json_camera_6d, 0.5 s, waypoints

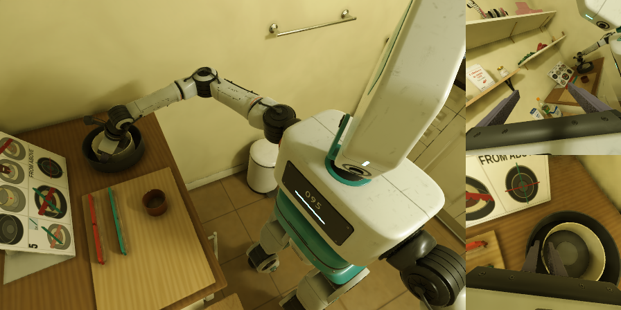R -483 11 1009, -52 50 69, 11 -77 63, 22. L 247 306 277, -94 -23 24, 31 -38 87, 128. Base. Camera 845, 3 -63 -77
{"right": {"position": [-0.483, 0.011, 1.009], "rotation": [-0.849, -0.401, -0.344, 0.106, -0.768, 0.632], "gripper": 0.022}, "left": {"position": [0.247, 0.306, 0.277], "rotation": [0.107, -0.896, -0.430, 0.313, -0.380, 0.870], "gripper": 0.128}, "base": [0.000, 0.000, 0.000]}

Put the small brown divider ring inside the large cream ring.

{"right": {"position": [-0.450, -0.029, 0.914], "rotation": [-0.854, -0.341, -0.393, 0.017, -0.773, 0.635], "gripper": 0.022}, "left": {"position": [0.248, 0.306, 0.276], "rotation": [0.107, -0.896, -0.430, 0.313, -0.380, 0.870], "gripper": 0.128}, "base": [0.000, 0.000, 0.000]}
